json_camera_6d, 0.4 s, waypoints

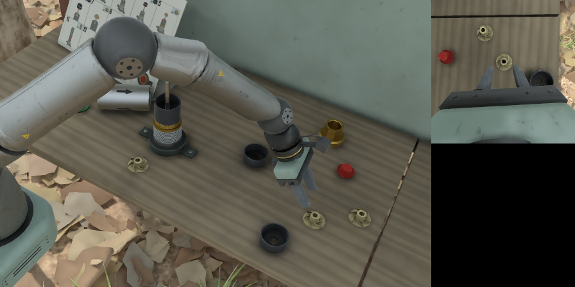R 210 114 1155, 40 77 49, -41 63 -66, 44. Base. Camera 967, 6 -70 -71
{"arm": {"position": [0.210, 0.114, 1.155], "rotation": [0.821, -0.067, -0.568, -0.405, 0.632, -0.661], "gripper": 0.044}, "base": [0.000, 0.000, 0.000]}

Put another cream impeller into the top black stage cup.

{"arm": {"position": [0.234, 0.164, 1.186], "rotation": [0.827, -0.075, -0.557, -0.390, 0.637, -0.665], "gripper": 0.044}, "base": [0.000, 0.000, 0.000]}
